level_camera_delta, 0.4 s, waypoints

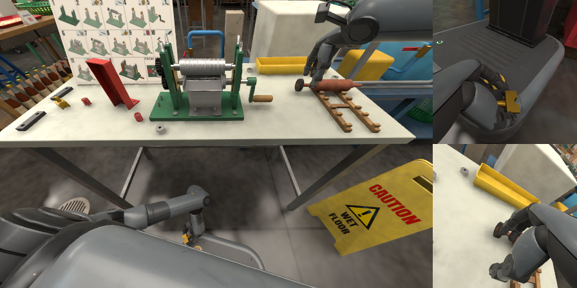R 285 200 429, 0 100 0, 25 0 97, 52, tips 17 12 123, 27 81 125, 6 81 125, -16 81 121. L -139 826 98, -52 77 -37, -66 -9 75, 12, tips 16 -26 123, 25 -64 124, 6 -44 66, -13 -41 58. Base. Head 14 50. Camera 1100, 0 77 64, 100 0 0

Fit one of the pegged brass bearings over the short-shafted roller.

R500500500500500500501t500500500i500500500m500500500r500500500 L504467494500500500488t502486496i499513495m500499498r500498499 B500500500
